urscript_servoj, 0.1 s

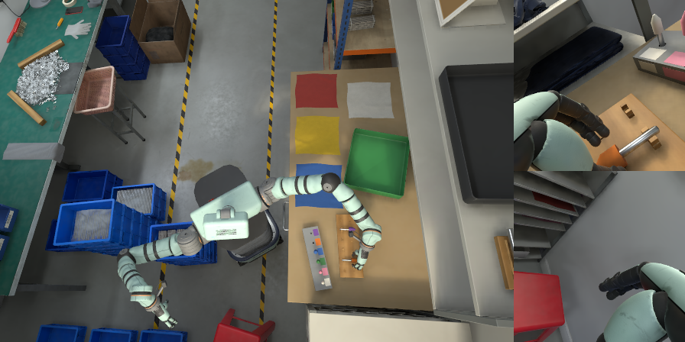R joints 143 136 -82 127 138 -108 58, 378 -424 197, 0 0 -100, 100 0 0, 81, tips 13 -10 103, 18 89 104, 3 90 105. L joints -29 133 17 77 -12 57 104, 577 413 38, -10 -26 -96, -86 50 -4, 33, tips 13 -17 104, 18 -62 106, 4 -62 106. Torso joints 93. Base. Camera 565 115 1592, -38 7 -92, 47 87 -13
servoj([2.4928, 2.3793, -1.4371, 2.2240, 2.4017, -1.8893, 1.0087]) # right
rq_move(0) # right
set_thumb([0.013, -0.010, 0.103]) # right
set_index([0.018, 0.089, 0.104]) # right
set_middle([0.003, 0.090, 0.105]) # right
servoj([-0.5002, 2.3235, 0.3022, 1.3358, -0.2099, 0.9997, 1.8221]) # left
rq_move(152) # left
set_thumb([0.013, -0.017, 0.104]) # left
set_index([0.018, -0.062, 0.106]) # left
set_middle([0.004, -0.062, 0.106]) # left
set_torso([0.093])
set_base([0.000, 0.000, 0.0000])

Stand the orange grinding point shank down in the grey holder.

servoj([-0.5080, 2.3223, 0.3055, 1.3399, -0.2046, 0.9917, 1.8183]) # left
rq_move(157) # left
set_thumb([0.013, -0.018, 0.104]) # left
set_index([0.018, -0.061, 0.106]) # left
set_middle([0.004, -0.061, 0.106]) # left
set_base([0.000, 0.000, 0.0001])
